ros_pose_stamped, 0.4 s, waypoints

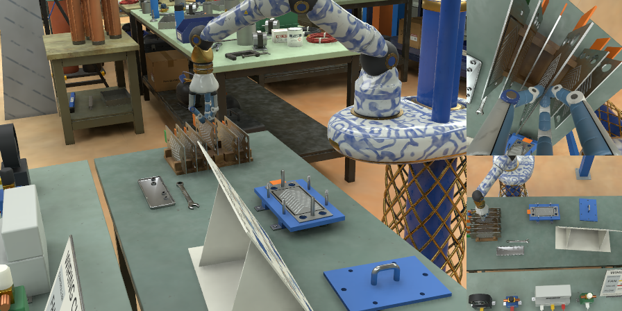R 565 -172 137, 2 -1 -100, -100 -2 -2, 0, tips 0 -9 146, 5 4 145, -5 4 146. Base. Camera 1025 1493 703, -29 -88 -37, -94 33 -5
pose: {position: {x: 0.5645, y: -0.1721, z: 0.1374}, orientation: {x: -0.714, y: 0.700, z: -0.009, w: 0.003}}
gripper: {position: 0.0000}
thumb: {thumb_x: 0.0000, thumb_y: -0.0087, thumb_z: 0.1458}
index: {index_x: 0.0054, index_y: 0.0042, index_z: 0.1454}
middle: {middle_x: -0.0047, middle_y: 0.0041, middle_z: 0.1457}
base: {forward: 0.0000, left: 0.0000, turn_left: 0.000}

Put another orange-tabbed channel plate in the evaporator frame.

pose: {position: {x: 0.5833, y: -0.1481, z: 0.1968}, orientation: {x: -0.655, y: 0.755, z: 0.024, w: -0.013}}
gripper: {position: 0.0280}
thumb: {thumb_x: 0.0000, thumb_y: 0.0148, thumb_z: 0.1296}
index: {index_x: -0.0226, index_y: -0.0127, index_z: 0.1202}
middle: {middle_x: 0.0220, middle_y: -0.0128, middle_z: 0.1210}
